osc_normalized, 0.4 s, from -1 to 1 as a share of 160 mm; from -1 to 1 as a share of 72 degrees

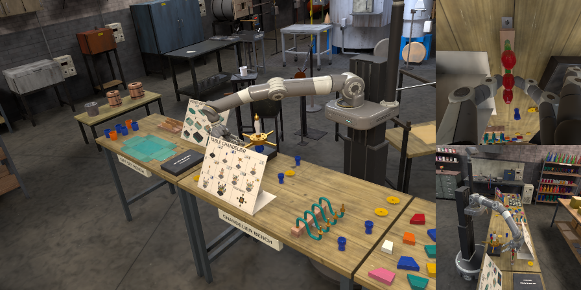R 643 -387 972, -9 25 -96, -98 -18 5, 16, tips 0 -21 175, 30 110 169, 0 19 177, -30 112 167. Base. Camera 1508 1206 1958, -40 -79 -46, -85 51 -14

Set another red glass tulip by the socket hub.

[0.001, -0.001, 0.031, 0.000, 0.000, 0.000, 0.98, 0.000, 0.000, 0.000, 0.000, -0.022, 0.013, 0.000, 0.000, 0.000, 0.000, -0.060, 0.034, 0.000, 0.000, 0.000]
